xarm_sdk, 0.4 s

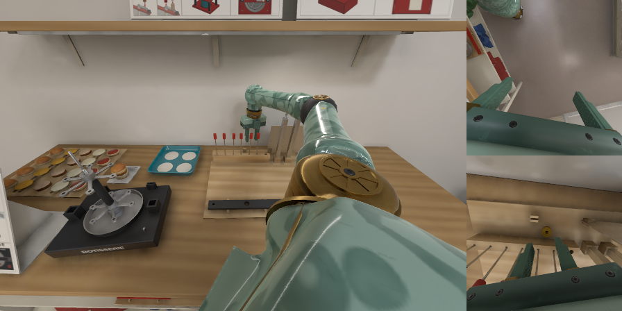R 359 -694 1020, 1 -1 -100, -65 -76 0, 38. L 449 601 1245, 0 0 -100, -1 100 0, 110. Base. Head -59 38. Camera 96 -74 1430, 40 -68 -61, -86 -51 0
right.set_servo_cartesian([359.0, -693.8, 1020.0, -179.8, -0.8, -40.5])
right.set_gripper_position(292)
left.set_servo_cartesian([449.3, 601.2, 1245.1, 179.8, -0.1, -179.5])
left.set_gripper_position(850)
base.move(0.0, 0.0, 0.0)
head.move(-59.2, 37.8)

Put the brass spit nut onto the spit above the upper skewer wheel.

right.set_servo_cartesian([357.3, -698.9, 1019.9, -179.8, -0.8, -57.3])
left.set_servo_cartesian([449.3, 600.9, 1245.2, 179.8, -0.1, -179.5])
base.move(0.0, -0.1, 0.0)
head.move(-59.1, 37.8)
